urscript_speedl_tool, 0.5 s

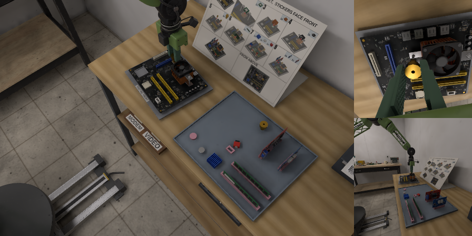R -66 763 740, 0 100 0, 62 0 -79, 24. Base. Camera 850, -6 84 53, 100 8 0

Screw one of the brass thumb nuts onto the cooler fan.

speedl(in_tool([0.000, 0.000, 0.000, 0.00, 0.00, 0.00]), a=5)
rq_move(159)
set_base([0.000, 0.000, 0.000])
